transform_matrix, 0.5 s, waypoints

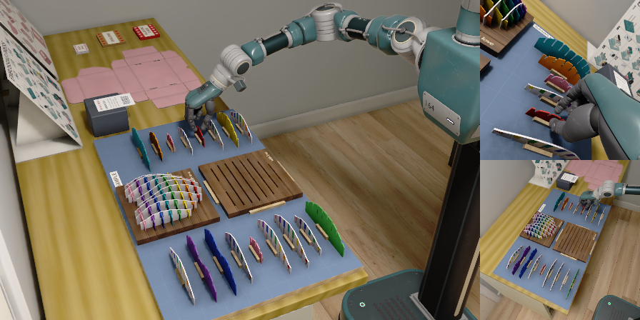R 564 -441 62, 9 0 -100, 99 -6 9, 1, tips 15 35 124, 16 58 125, 6 44 74, -10 40 66, -22 39 60. Camera 956 889 947, -29 -75 -59, -93 37 -1
matrix: 0.056 0.994 0.089 0.564 0.998 -0.056 0.001 -0.441 0.006 0.089 -0.996 0.062; gripper: 0.001; thumb: 0.015 0.035 0.124; index: 0.016 0.058 0.125; middle: 0.006 0.044 0.074; ring: -0.010 0.040 0.066; little: -0.022 0.039 0.060

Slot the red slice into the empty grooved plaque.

matrix: 0.056 0.994 0.089 0.564 0.998 -0.057 0.001 -0.440 0.006 0.089 -0.996 0.055; gripper: 0.000; thumb: 0.015 0.042 0.124; index: 0.016 0.051 0.125; middle: 0.006 0.044 0.075; little: -0.021 0.039 0.060
